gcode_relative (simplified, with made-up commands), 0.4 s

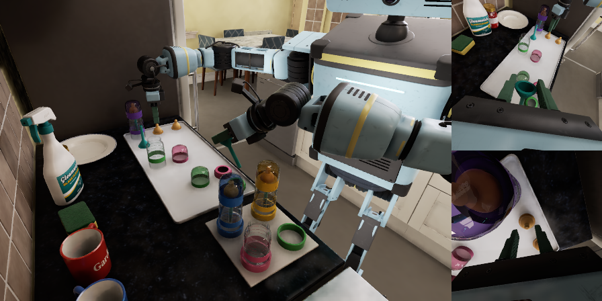R 380 -686 72, -1 0 -100, -48 -88 0, 34. L 465 -206 205, 7 -79 -61, -100 -9 1, 41. Base. Camera 881 215 516, -61 -60 -52, -71 71 1

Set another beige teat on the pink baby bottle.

T1 G91 G1 X-0.6 Y0.1 Z-15.2
T2 G91 G1 X9.1 Y18.1 Z18.8 A-4.3 B-0.6 C0.0 S38.3
